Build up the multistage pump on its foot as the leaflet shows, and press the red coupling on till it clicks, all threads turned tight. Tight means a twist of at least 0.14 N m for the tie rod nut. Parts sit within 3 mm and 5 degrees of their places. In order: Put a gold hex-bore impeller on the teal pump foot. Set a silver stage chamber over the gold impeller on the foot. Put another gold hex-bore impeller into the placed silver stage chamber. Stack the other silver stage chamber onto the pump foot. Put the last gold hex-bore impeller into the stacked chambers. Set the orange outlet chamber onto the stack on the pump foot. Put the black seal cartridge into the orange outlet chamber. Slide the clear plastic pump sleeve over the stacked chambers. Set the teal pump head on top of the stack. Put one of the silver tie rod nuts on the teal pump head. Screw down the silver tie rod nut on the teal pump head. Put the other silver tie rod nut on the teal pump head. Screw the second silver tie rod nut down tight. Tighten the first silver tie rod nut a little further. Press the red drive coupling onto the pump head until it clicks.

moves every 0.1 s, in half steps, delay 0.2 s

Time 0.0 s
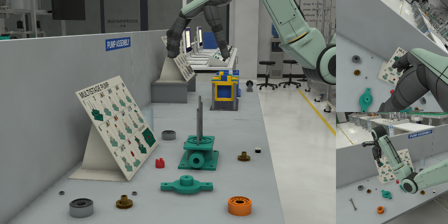C512 R519518517500600500406500534115t519487648i527625649m505626650r484626645e602527524

hold
R503506517499506502500
R508518539497514501500
R513532564494524501500
R518542581493530503500
R521546592495534504500
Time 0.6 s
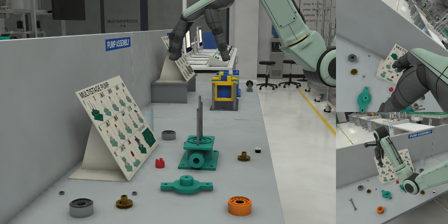C512 R520522525499600498410500544115t519487648i527625649m505626650r484626645e604530527

R521546595495536504500
R522546594494536506500
R522546591494536506500
R520542580495532504500
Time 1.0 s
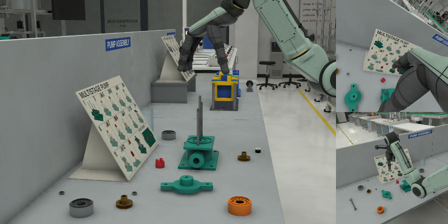C512 R524531543495600494423500564115t519487648i527625649m505626650r484626645e610537534

R517534566498524503500
R510522543501516503500
hold
hold
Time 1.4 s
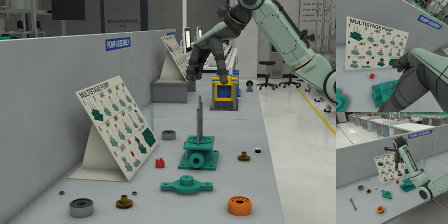C512 R528539559490599492438500579115t519487648i527625649m505626650r484626645e617543541

hold
R500500500
Rm500498500
Ri497500500m500477498r500488501
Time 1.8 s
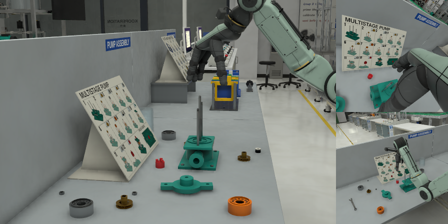C512 R528539560490599493440500580115t519487648i527625649m505626650r484626645e618543542

Ri495500500m501448482r500451492
Ri493500499m502436455r501430465
Rm502455450r503442438
Rm502481466r502474446
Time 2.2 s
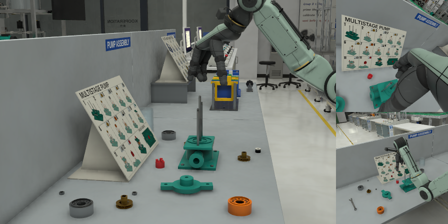C512 R528539560490599493440500580098t519487648i523624649m506584639r484590642e618543542

Rm501496487
Rm500499493r501500492
Ri500501500m500500494r500500498
Rt500503501i500497500
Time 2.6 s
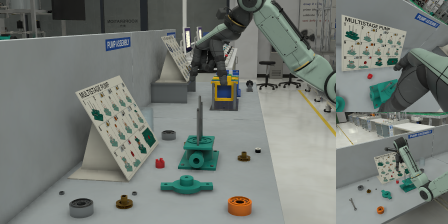C512 R528539560490599493440500580081t520487647i520621650m508553595r487549581e618543542

Rt500507501i500493500
Rt500510501i500491500
Rt500511500i500491500
Rt500510500i500490500
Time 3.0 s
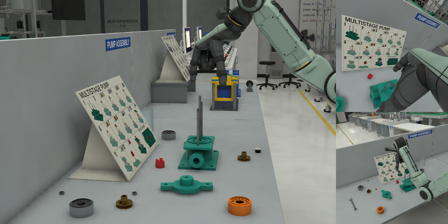C512 R528539560490599493440500580072t520492649i520615650m508553590r487549580e618543542

Rt500510500i500490500
Rt500510500i500489500
Rt500511500i500490500
Rt500511500i500489500
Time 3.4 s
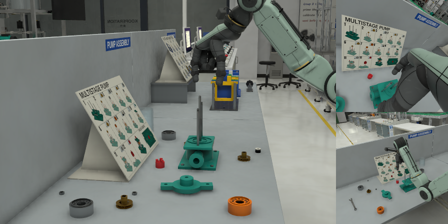C512 R528539560490599493440500580053t520506649i520602650m508553590r487549580e618543542

Rt500510500i500489500
Rt500510500i500489500
Rt499510500i500490500
Rt500510500i500495500
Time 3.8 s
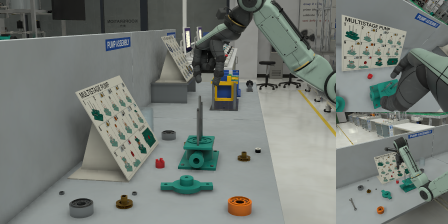C512 R528539560490599493440500580033t520519649i520588650m508553590r487549580e618543542

Rt500505500i500499500
Rt501510498i502487497m500500498r500500498
Rt500501500i500498500m500500501r500500499
Rt500502500m500500501
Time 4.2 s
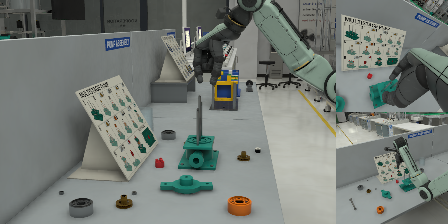C512 R528539560490599493440500580016t520530648i521579650m508552589r487549580e618543542

Rt501509498i501493498m500500499
Rt502524493i504477492m500499496r500500497
Rt499499501i499503501m500500501r500500501
Rm500500502
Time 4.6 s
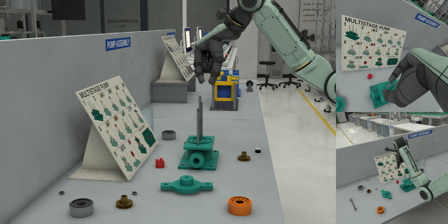C512 R528539560490599493440500580006t520537647i522572648m508552589r487549579e618543542

hold
hold
B497500496
B491500487
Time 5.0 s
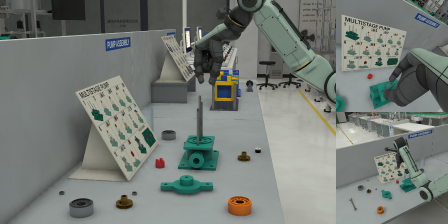C512 R528539560490599493440500580013t519533649i520579650m508552590r487549580e618543542

B482500474
R506496502 B473501461
B466501451
R506496502 B462502446
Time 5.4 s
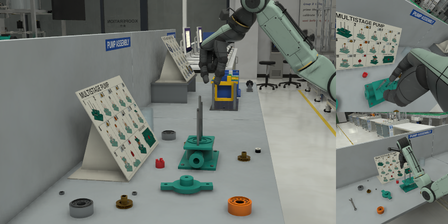C512 R534540567490599493444500583014t519533649i520579650m508552590r487549580e622543544

B461502443
B461502444
B463502449
B468502455
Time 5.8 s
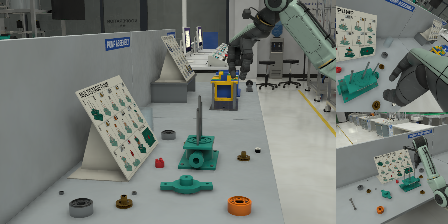C512 R558539587488599495459500591014t519533649i520579650m508552590r487549580e639543549

B475501465
B483501477
B492500490
R494504498 B498500502
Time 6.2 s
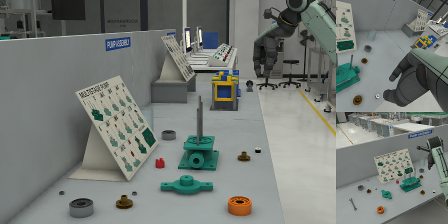C512 R579539599487599497471500596014t519533649i520579650m508552590r487549580e655543551

B500500514
B501500524
R499498497 B501500534
R499498497 B500500543
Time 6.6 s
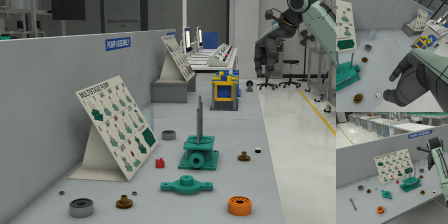C512 R576540594488599496468500595014t519533649i520579650m508552590r487549580e655543548

R499500497 B500500551
R499500497 B500500556
B500500559
B500500561
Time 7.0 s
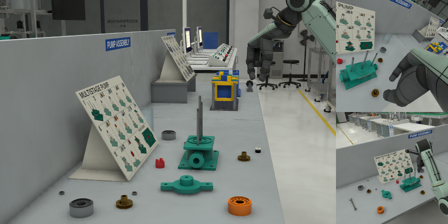C512 R566539570488599494454500589014t519533649i520579650m508552590r487549580e651543537

B500500562
B500500560
B500500555
B500500549
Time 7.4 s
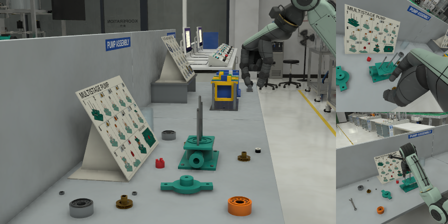C512 R559539539490599493438500579014t519533649i520579650m508552590r487549580e649543522

B500500541
B500500532
R501500503 B500500521
B500500511
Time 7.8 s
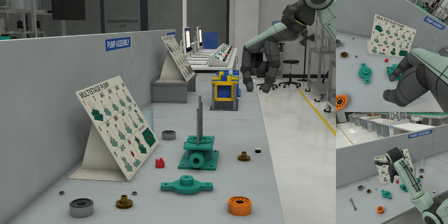C512 R557539518491599492429499571014t519533649i520579650m508552590r487549580e648543514

R499500504
hold
hold
hold
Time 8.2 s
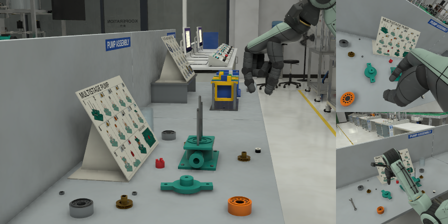C512 R557539514491599491427499569014t519533649i520579650m508552590r487549580e648543510

R501502503
R503512521499508502500
R508526543498516503500
R512538565495522504500
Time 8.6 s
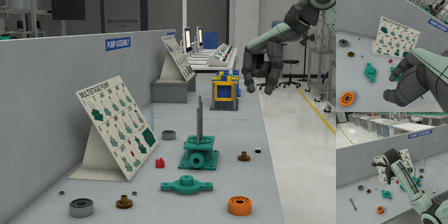C512 R557540515491599491428499569014t519533649i520579650m508552590r487549580e649543511

R512546580495528504500
R515550586497530505500
R515552586498530506500
R514552585498532506500
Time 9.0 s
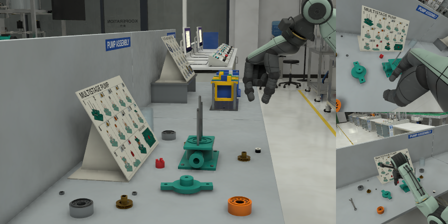C512 R560550532485598490444500583014t519533649i520579650m508552590r487549580e656549518

R515552584498532506500
R515554586498532506500
R515552586498532506500
R515552586500530507500
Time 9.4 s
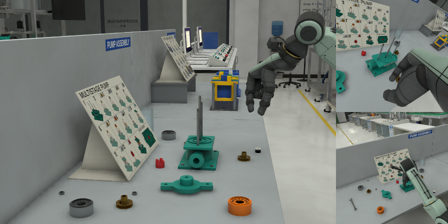C512 R563562551479597492466500594014t519533649i520579650m508552590r487549580e663552523

R515552586500530507500
R516554585500532507500
R515554584500532507500
R513554583502530508500
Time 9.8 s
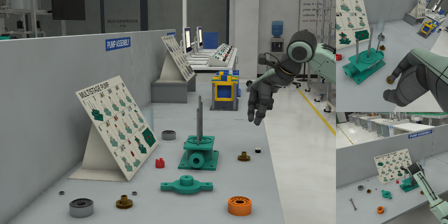C512 R566574571472596496489500599014t519533649i520579650m508552590r487549580e667554528

R512558580503530507500
R513562571501528506500
R509560559501522506500
R506554535502514504500
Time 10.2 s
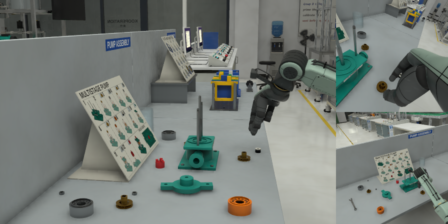C512 R568585587468595502509500600014t519533649i520579650m508552590r487549580e668554531

R503542514
R501524503
hold
hold
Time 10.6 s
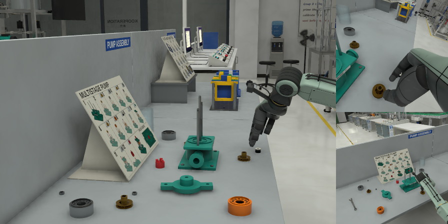C512 R570596594466594506517500598014t519533649i520579650m508552590r487549580e669554533

hold
hold
R496502499500494500500
R492506502500486500500
R491510506500478500500
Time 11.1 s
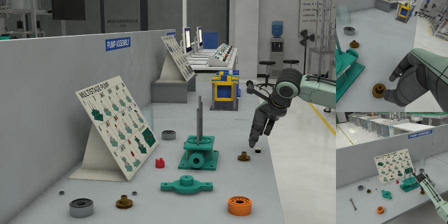C512 R569596594466594506517500599014t519533649i520579650m508552590r487549580e669554533

R491512506500472500500
R490512505500468500500
R487512506502468501500
R487512506501470503500
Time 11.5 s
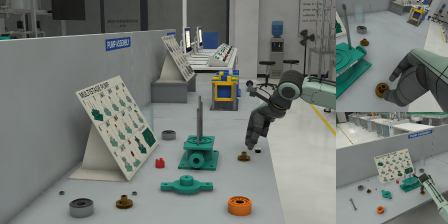C512 R567598594466594499498500600014t519533649i520579650m508552590r487549580e671555534

R487514506499470502500
R491516506500476500500
R493518503500482500500
R496520502499490502500
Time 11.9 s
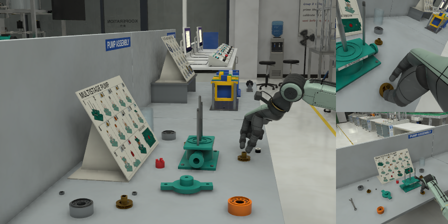C512 R564602595467594492475500597014t519533649i520579650m508552590r487549580e673555536

R499520502
R500514500
R501504498502500501500
hold
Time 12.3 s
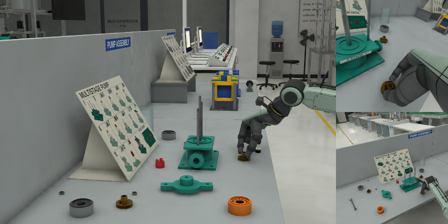C512 R564606596467594489469500595014t519533649i520579650m508552590r487549580e673555537

R500500500t500504500i500497500
Rt501507500i501494500
Rt501507500i501494500
Rt500506500i501493500
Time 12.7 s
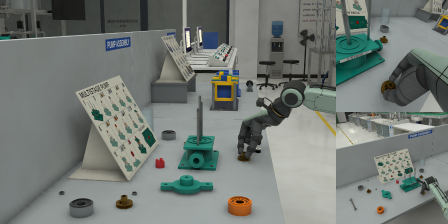C512 R564606596467594490469499595011t519535649i520578651m508552590r487549580e673555536

Rt500500499i501494500
Rt500503499i500496499
Rt501507498i501494497m500500497r500500497
Rt501509498i501494498m500499496r500500496
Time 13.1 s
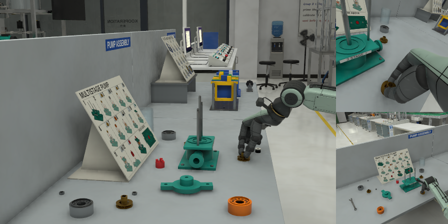C512 R564606596467594490469499595003t520539649i522570651m508552590r487549580e673555536

Rt500509498i501493498
Rm500500496r500500497
Rm500500496r500500497
Rm500500496r500500497
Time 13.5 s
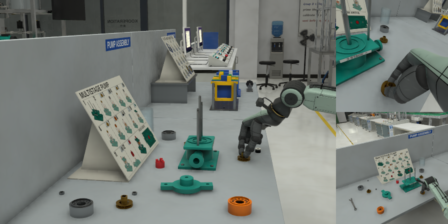C512 R564606596467594490469499595001t520541649i521571650m508552586r487549576e673555536

Rm500500496r500501497
R500496500m500500496r500501497
R500478500
R500456500m500501497r500501497
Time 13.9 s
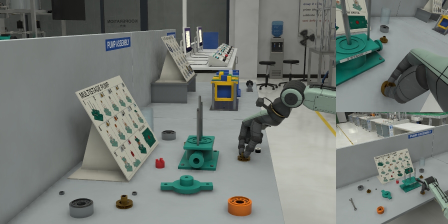C512 R564606596467594490469500595001t519541649i521571650m508552580r487550572e673555536

R498440499
R494432498500502500500
R481420497500512500500t501508498m500501498r500501498
R467412493498520499500
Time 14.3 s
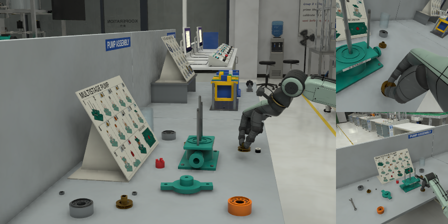C512 R564596596467594490470499595002t519541649i521571650m508553577r487550569e673555537

R457408489498524499500
R456406488501526498500
R454406489501528498500
R453408488498528499500
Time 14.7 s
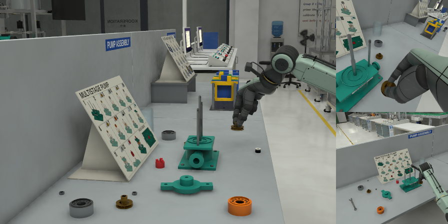C512 R555574594466594496487499599002t519541649i521571650m508554576r487551567e660549538

R452408490498530499500
R450410489501530498500
R451418487501528498500
R454432487500526500500
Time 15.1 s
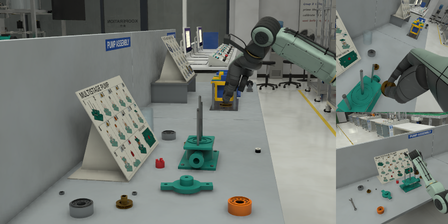C512 R546556592466594502507500600002t519541649i521571650m508554576r487551567e646540538

R469472492500520500500
R485510497500510500500
R496518499
R500506500500500500500
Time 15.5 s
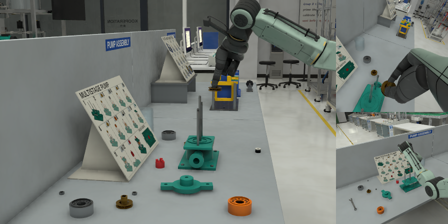C512 R538547590467594509524500597002t519541649i521571650m508554575r487551567e632526537

hold
hold
R480502506
R459502511
R454502513
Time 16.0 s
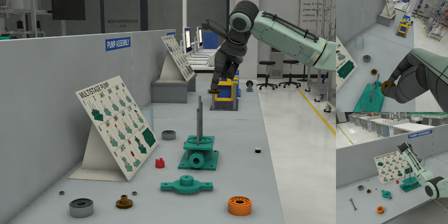C512 R537548590467594509525500597002t519541649i521571650m508554575r487551567e630525537

R460504510
R474504507
R485506505
R492510502
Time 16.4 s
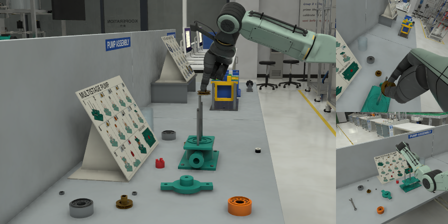C512 R528549593467594509525500597002t519541649i521571650m508554575r487551567e625517538

R497514501
R500510500
hold
hold
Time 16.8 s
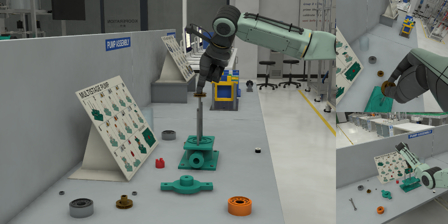C512 R526551593467594509525500597002t519541649i521571650m508554575r487551567e624515539

R503520499501500506500
R503544499503500509500t502508498
R504558501503500517500
R506556499506498523500
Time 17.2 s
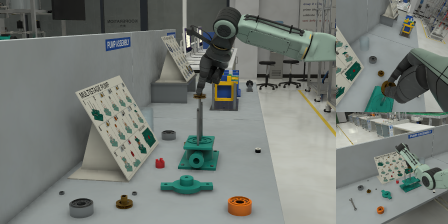C512 R526553593465593509525500597002t519541649i521571650m508554575r487551567e625517539

R507550500506500523500
R504538498505500518500
R503528499503500509500
R500522500
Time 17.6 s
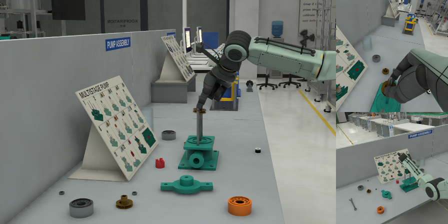C512 R527565593452587512524500597002t520541649i521571650m508554575r487551567e633528537

R500518500499500502500
R500516500
R501510503
hold
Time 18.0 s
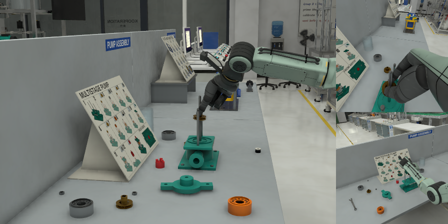C512 R527571593448585513524500597002t520541649i521571650m508554575r487551567e636531536

hold
R502516501500502500500
R502536501500504500500
R500548500
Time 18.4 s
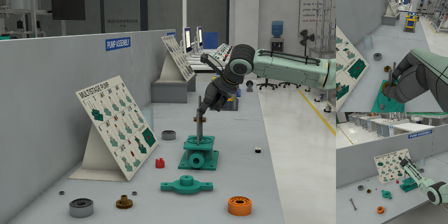C512 R527572593448585513524500597002t520541649i521571650m508554575r487551567e636531536

R500550500
R502548501
R502542501
R502530501
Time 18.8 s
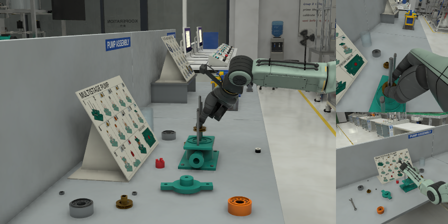C512 R527581593449585514526500597002t520541649i521571650m508554575r487551567e636531536

R502522501
hold
hold
hold
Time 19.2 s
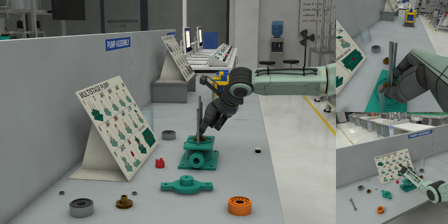C512 R527588593449585514526500597002t520541649i521570650m508554575r487551567e635530536

Rt500504499i501497499
Rt499500500i500501500
Rt500499500
R500502500
Rt500499500i500501500
Ri500502500
Rt500495500i499505500m500500501r500500501
Rt499492500i499506500m500500502r500498506
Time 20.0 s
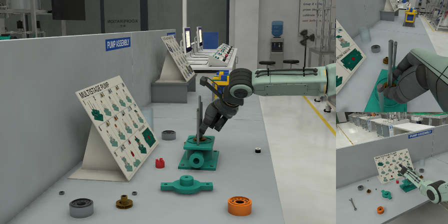C512 R527589593449585514526500597005t521539649i521572650m508554575r487551567e635530536

Rt499492499i499505500m500499508r500497508
R499500497t498496500m500499506r500497508
Rt499501500m500499509r500499506
Rr500500504
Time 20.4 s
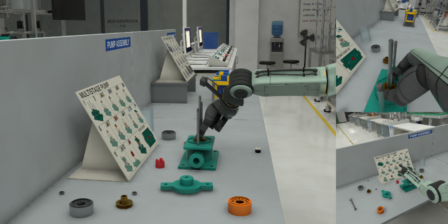C512 R527589593449585514526500597014t520532649i521578650m508553579r487549572e635530536

Rm500500506
hold
Rr500500501
hold
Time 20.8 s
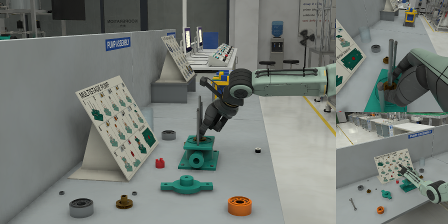C512 R527589593449585514526500597013t519533649i520579650m508552588r487548579e635530536

hold
R517482497
R533464490t500499500i500501500
R539460473500496500500t500496500i499504500
R536464456500488500500t500493500i499508500
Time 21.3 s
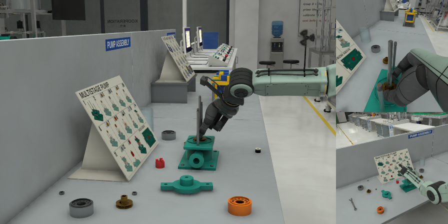C512 R529586593449585514526500597013t519533649i520579650m508552589r487548580e639535535

R519480434501480498500t500490500i499510500
R499498411501472498500t500489500i499511500
R485510399501468498500t500489500i500511500
R481514397498468499500t500489500i500511500
